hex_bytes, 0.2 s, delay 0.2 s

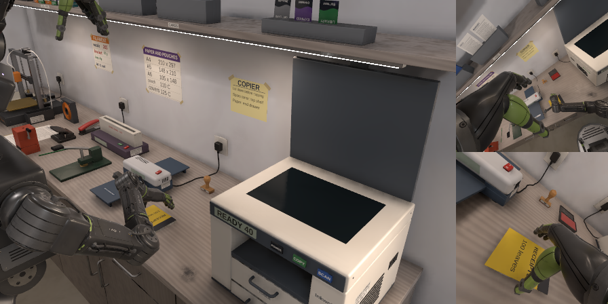R -283 835 1184, -2 100 7, 70 -4 72, 96, tips 15 -19 120, 21 112 121, 4 113 122, -13 112 119, -28 107 101. L -357 136 948, 0 100 0, -70 0 -72, 96, tips 15 12 123, 21 -106 124, 4 -106 125, -13 -107 122, -28 -104 102. Camera 1665, 0 44 90, 100 0 0

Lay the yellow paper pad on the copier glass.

7F77FB89480080080000080080080080080080080080080080080080080B7F8811800800800800800800000800800800800800800800800800800800800800800800
